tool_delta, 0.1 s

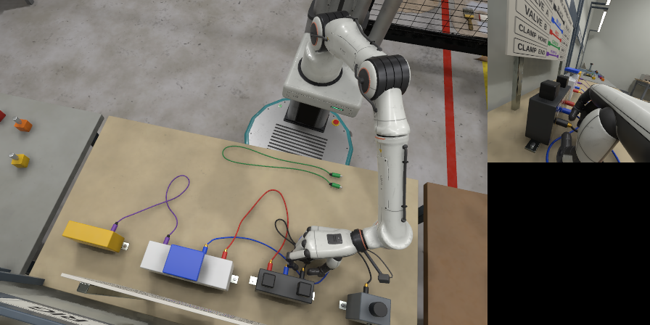R 167 1024 113, -40 84 -35, -91 -34 23, 15, tips 24 41 155, 24 93 157, 9 62 102, -14 57 93, -30 55 84. Base. Camera 1875, -1 90 43, 100 1 0

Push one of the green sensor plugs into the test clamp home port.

R495502493500500500498t500501501i500498500m500500504r500499501l500500501 B500500500
